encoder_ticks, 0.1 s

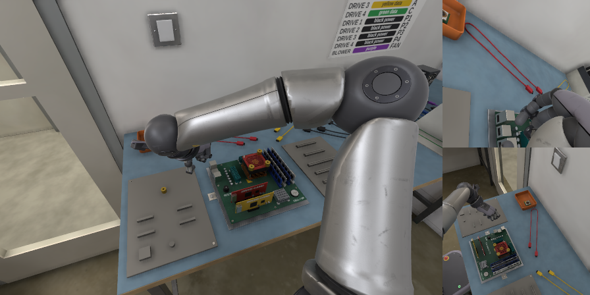R joints 148 34 40 116 95 82 -63, 466 -168 88, 0 -1 -100, 58 -81 1, 13, tips 14 21 90, 14 58 91, 6 37 62, -8 34 55. Torso joints 651. Base. Head -30 42. Camera 123 -43 474, 64 -37 -67, -50 -87 0
3738,2433,2507,3373,3124,2978,1332,13,14,21,90,14,58,91,6,37,62,-8,34,55,651,0,0,2048,1706,2525

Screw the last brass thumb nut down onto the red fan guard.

3699,2461,2565,3389,3038,2811,1075,13,13,21,90,14,58,91,6,37,62,-8,34,55,651,0,0,2048,1705,2525
